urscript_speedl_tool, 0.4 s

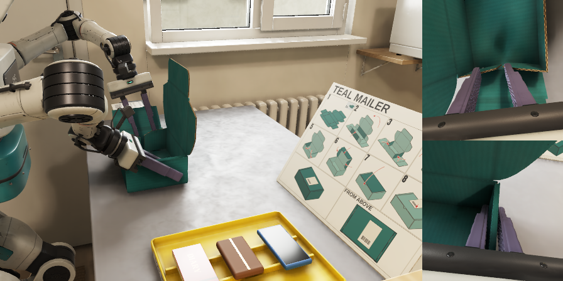R -92 462 863, 76 59 26, 33 0 -94, 16. L -207 419 1073, 26 96 -14, -91 20 -35, 44. Base. Camera 500, 0 39 92, 100 0 0

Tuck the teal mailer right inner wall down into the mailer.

speedl(in_tool([0.001, 0.000, -0.002, 0.00, -0.01, 0.00]), a=5) # right
rq_move(204) # right
speedl(in_tool([0.000, 0.000, 0.000, 0.00, 0.00, 0.00]), a=5) # left
rq_move(166) # left
set_base([0.000, 0.000, 0.000])
